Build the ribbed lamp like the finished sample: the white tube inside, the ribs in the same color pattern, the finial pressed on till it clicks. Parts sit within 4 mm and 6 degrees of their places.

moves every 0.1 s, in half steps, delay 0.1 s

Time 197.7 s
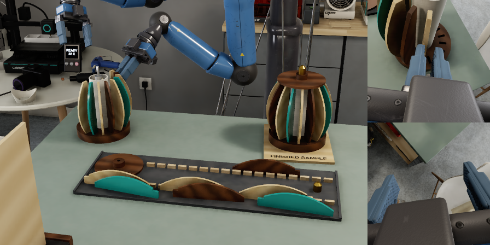C526 R407637679514585449434469431094e468609742 L447648636447555436424502565013e545659668

L449422478497512480500
L454432445499516479500
L466446419500520480500
L477458405501520483500
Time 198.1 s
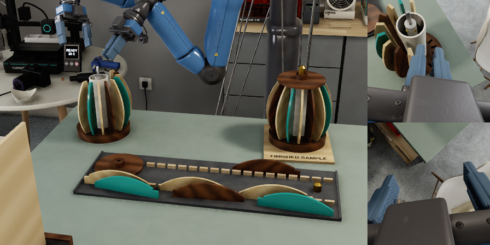C526 R407637679514585449434469431094e468609742 L438632633450561439431514571013e517658669

L487476399501520483500
L492492398502522481500
L498510398503522480500
L504524397505522481500
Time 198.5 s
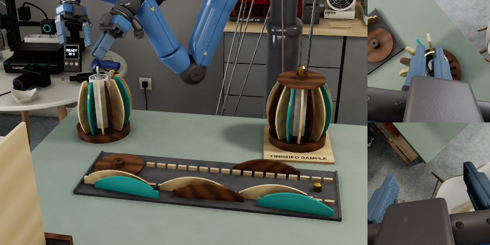C526 R407637679514585449434469431094e468609742 L434626611450570449447522582013e503653656

L510534399505522481500
L514538403506522479500
L517542405507522478500
L520544405507522478500
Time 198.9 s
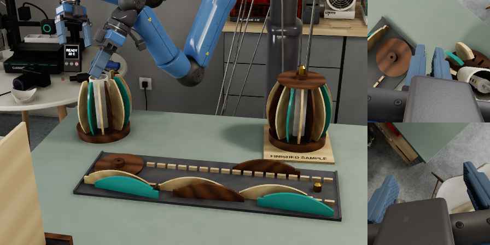C526 R407637679514585449434469431094e468609742 L436633588454579460466525590013e502649642

L523546407507522478500
L528548408507522478500
L529546409508522476500
L534546410509522475500
